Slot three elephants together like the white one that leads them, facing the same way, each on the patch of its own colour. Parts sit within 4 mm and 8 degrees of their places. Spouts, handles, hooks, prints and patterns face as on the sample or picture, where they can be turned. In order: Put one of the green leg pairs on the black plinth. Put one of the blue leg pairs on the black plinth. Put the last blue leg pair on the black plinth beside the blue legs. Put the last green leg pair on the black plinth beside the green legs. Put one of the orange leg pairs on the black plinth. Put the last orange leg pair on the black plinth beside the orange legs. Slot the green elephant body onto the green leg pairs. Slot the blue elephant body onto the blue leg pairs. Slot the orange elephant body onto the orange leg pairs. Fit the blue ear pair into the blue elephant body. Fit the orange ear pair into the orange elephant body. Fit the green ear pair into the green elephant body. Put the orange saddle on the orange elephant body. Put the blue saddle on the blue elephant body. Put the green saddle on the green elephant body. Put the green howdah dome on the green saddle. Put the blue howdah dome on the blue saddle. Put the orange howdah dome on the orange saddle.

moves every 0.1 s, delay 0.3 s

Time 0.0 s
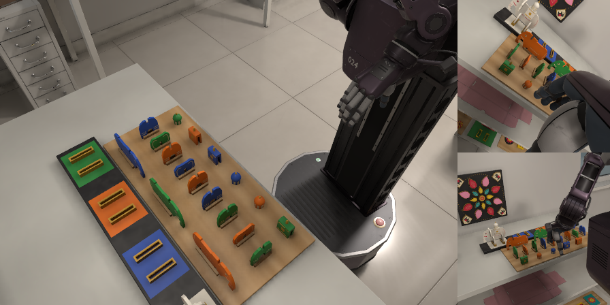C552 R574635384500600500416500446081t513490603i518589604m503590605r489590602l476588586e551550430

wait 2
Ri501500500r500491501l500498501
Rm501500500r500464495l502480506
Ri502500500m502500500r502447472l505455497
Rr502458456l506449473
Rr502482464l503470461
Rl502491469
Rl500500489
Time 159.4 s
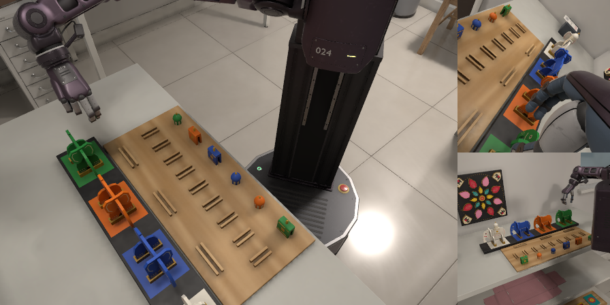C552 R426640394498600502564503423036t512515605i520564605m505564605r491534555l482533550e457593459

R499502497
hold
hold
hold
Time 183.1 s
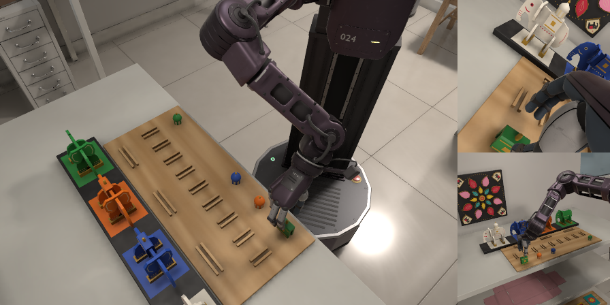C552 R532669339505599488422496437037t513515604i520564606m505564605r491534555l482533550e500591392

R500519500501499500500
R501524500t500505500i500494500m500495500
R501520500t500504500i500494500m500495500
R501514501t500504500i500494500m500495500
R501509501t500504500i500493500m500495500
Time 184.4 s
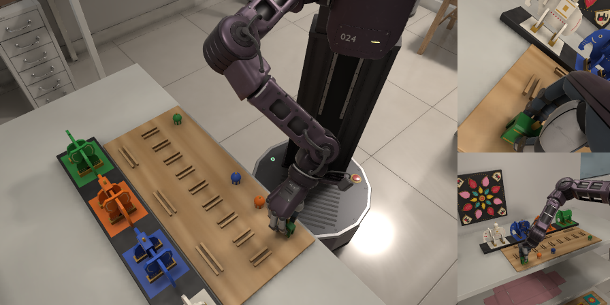C552 R532680339505599489423497436015t512522605i520549606m505551605r491534555l482533550e501599391

R485472506t502512497r500500498l501501498
R474468511r500500498
R461470516
R454476519501500500500m499495498r500500498l500500498e465480536
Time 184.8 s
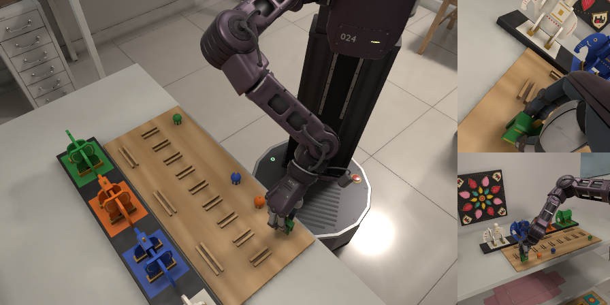C552 R529674340505599489423497436014t512524604i521549606m506551605r492534552l482534547e499593393

R449482520e466484540
R448485520e468487543
R449488520501501500500t503512497r500501498l500500498e467499547
R448489521e468512550
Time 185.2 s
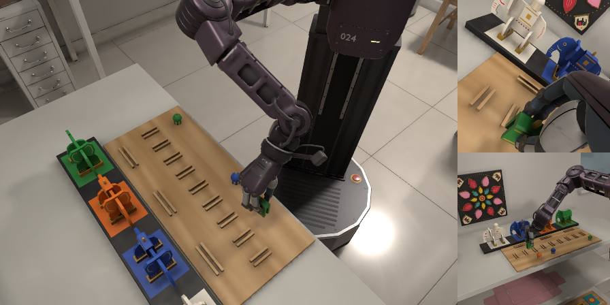C552 R512664347505599490423498436014t512524604i521549606m505551605r492534550l482534545e485586406

R447490521e471516552
R447490521501500501500e477513551
R447489520e483511547
R448489520r500501499l500501499
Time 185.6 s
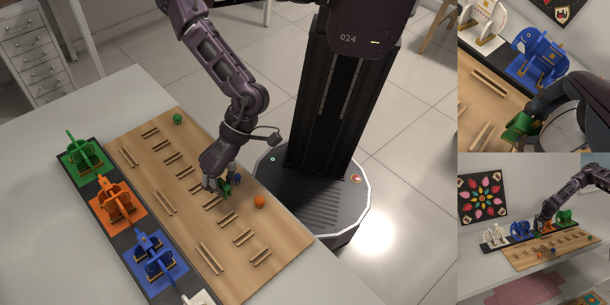C552 R491659354506599491423498437014t513523604i521549606m505551605r492535548l482534543e473588425

R447489520
R447490521501500500500
R447489520
R447489520501500501500
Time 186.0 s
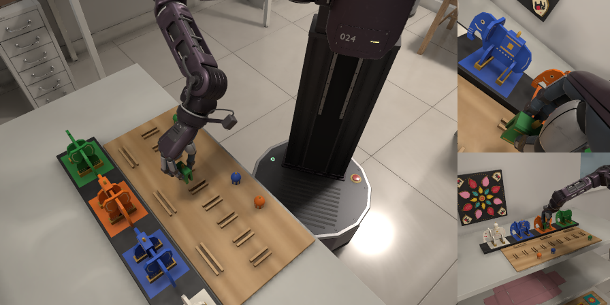C552 R469656362505600492423499437014t513523604i521549606m505550605r492535547l482535542e467591443

R447489520
R448489520
R448489520
R447489520501500500500
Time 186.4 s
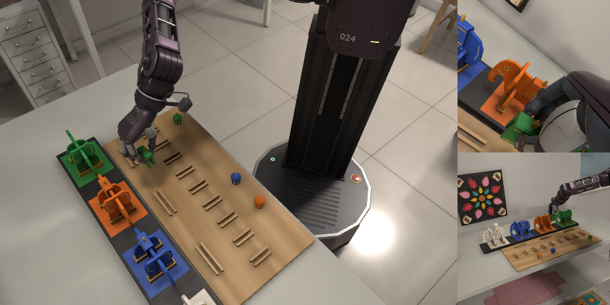C552 R448652370505600493423499437014t513523604i521549606m505550605r492536547l482535542e466593454

R447490521
R447491520501500501500
R449494519
R453498518
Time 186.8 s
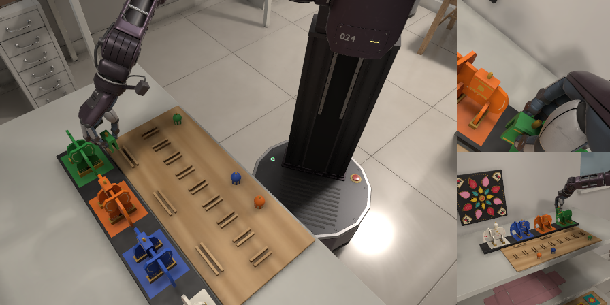C552 R427648377506600493423500437014t513523604i521549606m505550605r492536547l482535542e465594458

R466507514
R479513508501501501500
R491511503
hold
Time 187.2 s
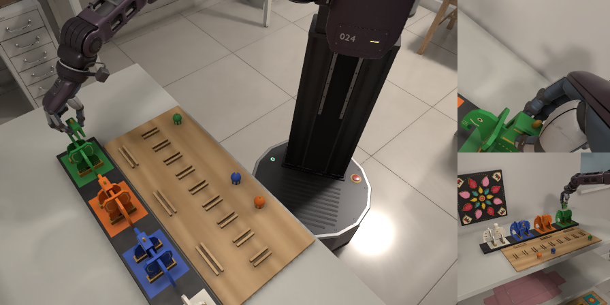C552 R408647384505600494423500437014t513523604i521549606m505550605r492536547l482535542e465595454

hold
hold
hold
hold
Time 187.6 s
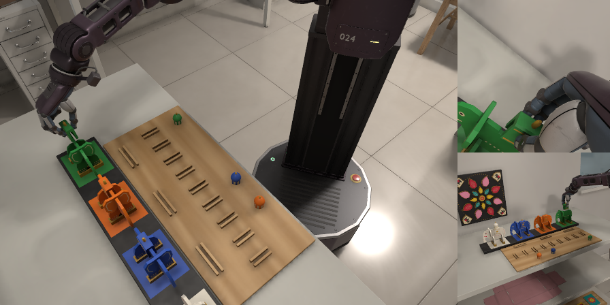C552 R406650385505600494422500437014t513523604i521549606m505550605r492536547l482535542e466596452

R503499500
hold
hold
hold
R500501499500503499500t503513497i497492497
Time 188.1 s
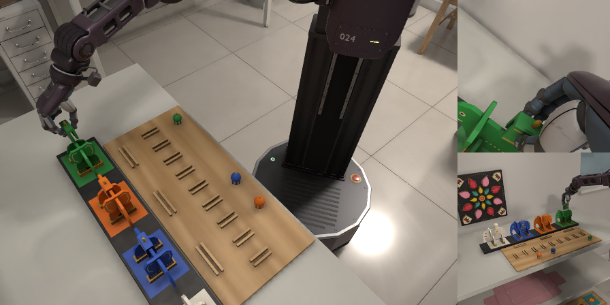C552 R406650385504600495422500437014t513523604i521549606m505550605r492536547l482535542e466596452

R499503499500506498500
R499505499500505499500
R501505500
R501506501500501500500
R502508501
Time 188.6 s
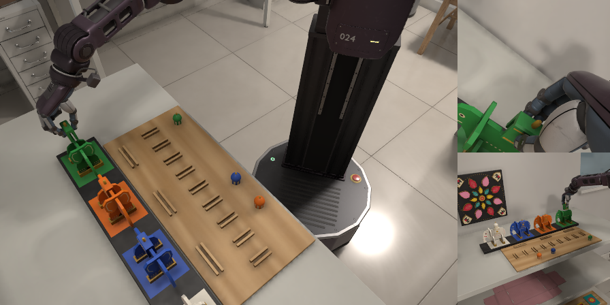C552 R405651384506600494419501441014t513523605i520549606m505550605r492536547l482535542e466596451

R501510501
R501512501
R501514500
R502513500
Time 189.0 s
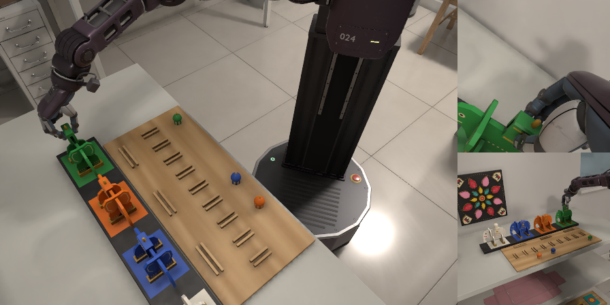C552 R405654385506600494418501442014t514523605i520549606m505550605r492536547l482535542e466597450

R502509500
hold
hold
Rt501513497i499493498
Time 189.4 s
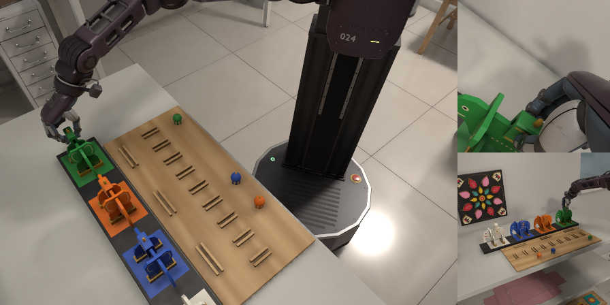C552 R405658385506600494418501442014t514523605i520549606m505550605r492536547l482535542e466598449

hold
Rt502523492i498488496m500492496r500500501l500500501
Rt504534483i497481491m499486492
R501502501499500500500t505540478i496478489m499483490
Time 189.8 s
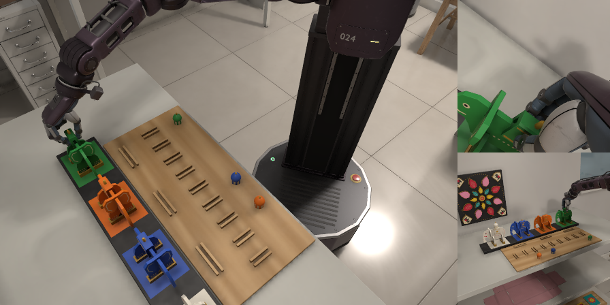C552 R405659385506600494418501442014t513523605i520549606m505550605r492536547l482535542e466598449

R501505501497500500500i497477489m499482490r500501500
R501507502496501500500
R502508502497500501500r499500499
R502509501498500501500
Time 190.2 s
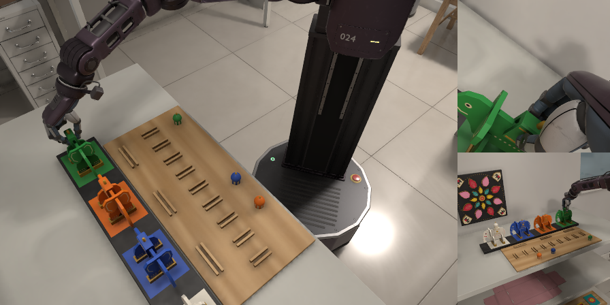C552 R405659385506600492418500442012t512525604i519549606m504550605r492536548l481535543e466599450

R501511501
R500509500e500501495
R500507500
R500507500
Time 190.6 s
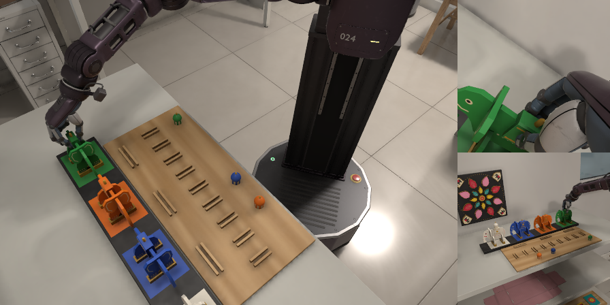C552 R405662385505599489418498443012t513525604i520548606m506550605r491536547l481535543e466600451

hold
hold
R500506500501499499500
R501504500502499499500
hold
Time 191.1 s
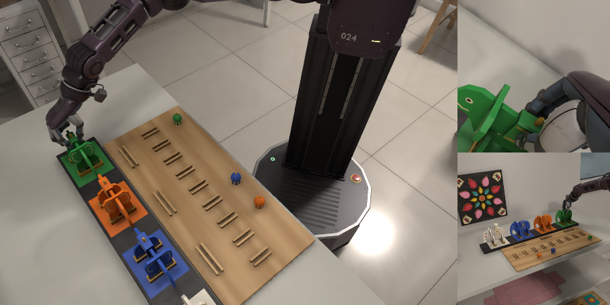C552 R405662385505599488418497443012t513525604i520548606m506550605r491536547l481535543e466599450

R502504501500500501500
hold
R502504501
hold
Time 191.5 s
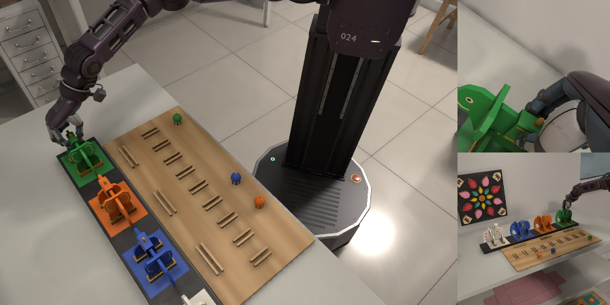C552 R405662385506599490418499442012t513525604i521548606m506550605r491536547l481535543e466599450

hold
R501502500500500500500t502522492i497488495m499491496
R501500500t501500500i500499500m500499500
Rt500498500i500502500m500502500
R501498500t500497500i500504500m500504500
R502486500t500492499i501514499m500510499r500500501l500500501
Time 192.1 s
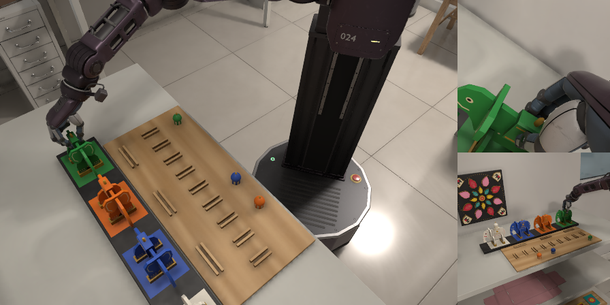C552 R405662385505599488418497442013t513524604i520549606m505550605r491536547l481535543e466599451

R504472501499499500500t500488499i500516499m500514500r500499504l501498503
R512466507500498500500t500493500i499511499m500509500r500499503l501499503
R521469514501497501500i499504500m500504501r501499505l501498503
R532485521502496501500t500501500l501498503
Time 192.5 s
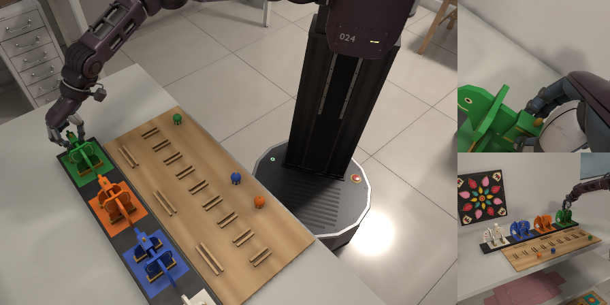C552 R405659385505599489418498442028t513518604i521558606m506558604r491536548l481535544e465598453

R540501527502495501500i500499500r500499504l501499502
R545513529502495501500r500500502
R545516529502494501500r500500502l500500501
R545517529503494501500l500500501e515517542
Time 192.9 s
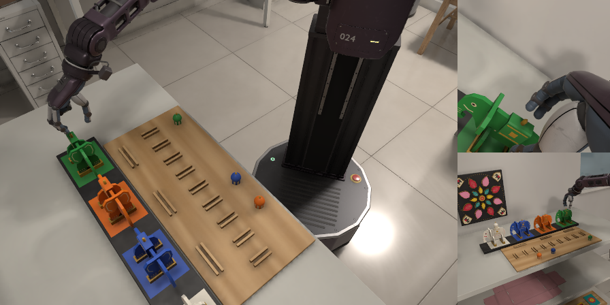C552 R414650391504599490421497439039t513513604i520565606m506565605r492534553l482532548e466598469

R545518529503494501500
R545518529503494500500l500501501
R545519529503494500500
R545518528503494500500
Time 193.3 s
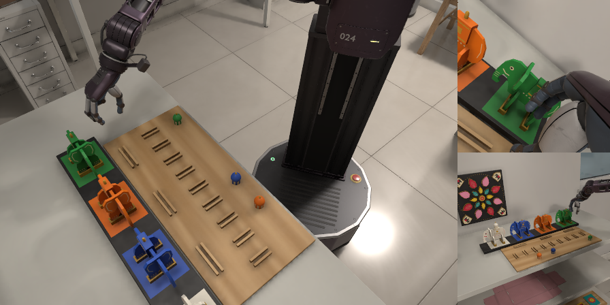C552 R431656403502600493426497433039t513514604i520565605m506564605r492534555l482532549e472605486

R544518528503494501500e522510532
R542518527503495501500e522510529
R538519524502495500500e521508525
R528519518502496500500e515504517
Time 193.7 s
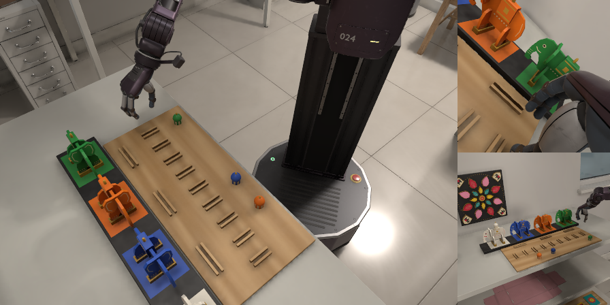C552 R448663415501600497431499427039t513514604i520565605m506564605r492534556l482533550e479608500

R519518511e510504511
R509512504501499500500
R503505501
hold
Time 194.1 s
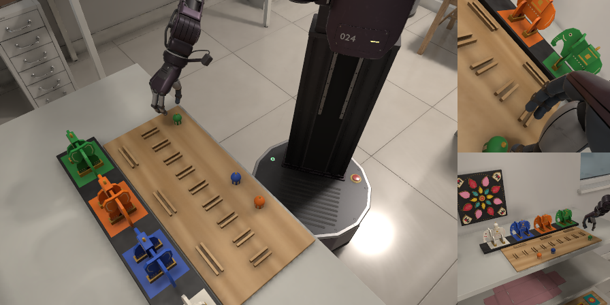C552 R461670424500600499436500423039t513514604i520565605m506564605r492534556l482533550e486611507

hold
R501500499
R501506499t499510501i500495500m500495500
R501516499500499500500
R500523499t500504500i500495500m500494500
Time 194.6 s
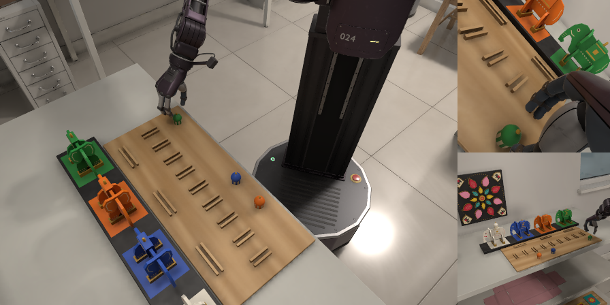C552 R462672425500600500436500423039t513514604i520565605m506564605r492534556l482533550e486611508

R500524499t500503500i500495500m500494500
R500519499t500502499i500499499m500499499
R501513499t501507499i500498500m500498499r500500498l500500498
R501507499t501508498
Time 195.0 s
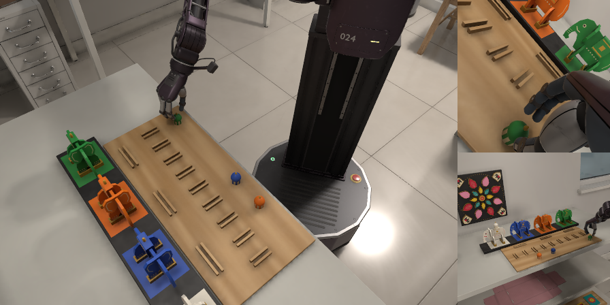C552 R462678425500600500437500422025t512521605i520559605m506558606r492534556l482533550e485613506

R501503499i500498500r500500497
Rt500504499i499497499m500498499l501500498
Rm500497499r500500498
Rr500500498l500500498
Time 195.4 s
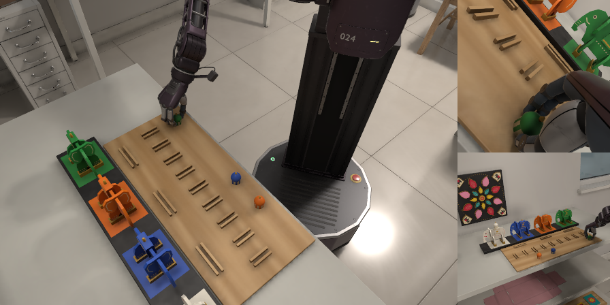C552 R462683425500600500437500422019t513526604i520558606m506557605r492534554l482533548e484614505

Rr500500498
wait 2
R500496499m500498500r499501499l500501499e501501500
R498489497e500498500
R490481492e494492495
R480477485501500500500e487489488
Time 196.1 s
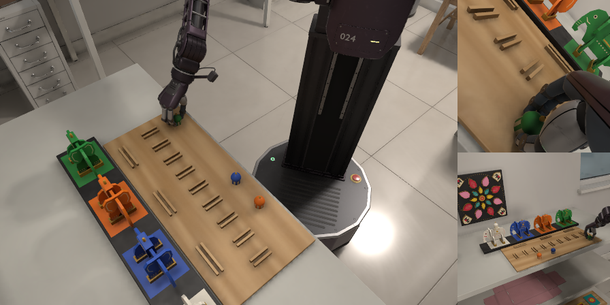C552 R462683425500600500437500422019t513526604i519557605m506556605r492534550l482533546e485614505

R470474478
R464474474
R461474473
R461474472
